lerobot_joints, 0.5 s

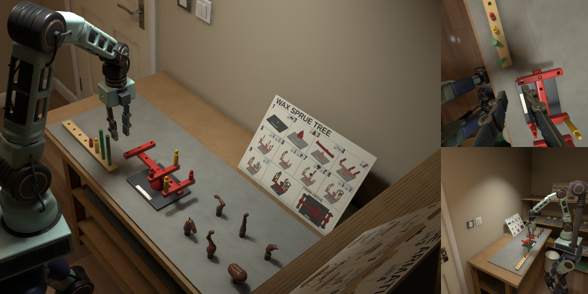R joints -15 13 20 118 -6 50 -61, 366 216 211, 1 -1 -100, 99 17 0, 30. Torso joints 369. Base. Camera -68 -945 1164, 45 63 -63, 85 -53 8
{"j1.pos": -15.3, "j2.pos": 12.9, "j3.pos": 20.0, "j4.pos": 117.6, "j5.pos": -6.5, "j6.pos": 50.5, "j7.pos": -60.8, "grip.pos": 22, "t1.pos": 369.5, "forward.pos": 0.0, "left.pos": 0.0, "turn_left.pos": 0.0}

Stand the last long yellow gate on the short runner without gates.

{"j1.pos": -28.1, "j2.pos": 20.2, "j3.pos": 23.3, "j4.pos": 109.0, "j5.pos": -10.7, "j6.pos": 52.5, "j7.pos": -43.1, "grip.pos": 22, "t1.pos": 369.4, "forward.pos": 0.0, "left.pos": 0.2, "turn_left.pos": 0.0}
